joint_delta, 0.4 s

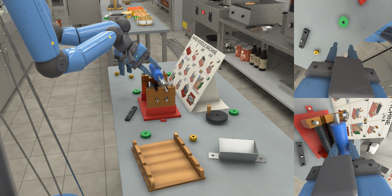R joints -36 9 90 -35 -70 -37, 566 -12 177, 68 -17 -71, 69 -17 70, 36. L joints 2 13 83 0 -96 -70, 517 234 103, 0 0 -100, -93 -38 0, 36. Torso joints 831. Base. Camera 103 -1089 600, 33 84 -42, 92 -38 -4

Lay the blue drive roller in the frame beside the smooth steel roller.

R484486483485516533490 B500500500
